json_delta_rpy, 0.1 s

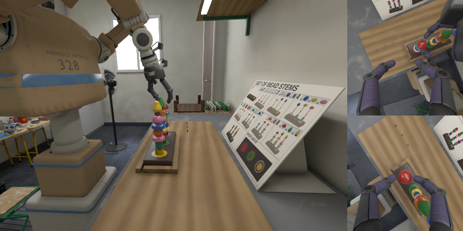R 381 74 199, 23 32 -92, 82 -57 0, 39, tips 0 -28 146, 0 27 146. L 350 162 272, 37 -14 -92, -35 -94 0, 44, tips 0 31 146, 0 -30 147. Base. Camera 465 -577 300, -6 97 -25, 100 6 -2

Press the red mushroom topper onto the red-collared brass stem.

{"right": {"position": {"x": 0.4, "y": -0.2, "z": 1.2}, "thumb": {"thumb_x": 0.0, "thumb_y": -2.1, "thumb_z": 1.1}, "index": {"index_x": 0.0, "index_y": 4.4, "index_z": 1.2}}}
